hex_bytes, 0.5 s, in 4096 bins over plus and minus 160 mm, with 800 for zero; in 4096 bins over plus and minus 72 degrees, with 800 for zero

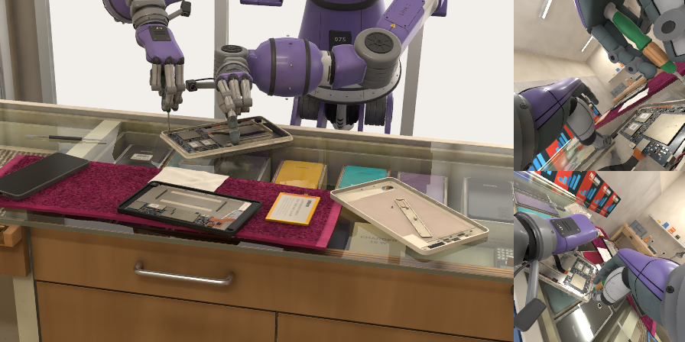R -150 474 1424, -2 99 -14, 40 -12 -91, 12, tips 15 33 124, 23 60 125, 6 61 125, -10 40 65. L -32 492 1348, 13 64 -75, 2 76 65, 45, tips 12 -7 123, 15 -90 124, 6 -44 74, -10 -40 66. Camera 538, 1 39 92, 100 -2 0

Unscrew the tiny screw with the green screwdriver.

80280F7FE871745DB1DF58008008008008008008008008008008008008028017FE800800800809800800800800800800800800800800800800
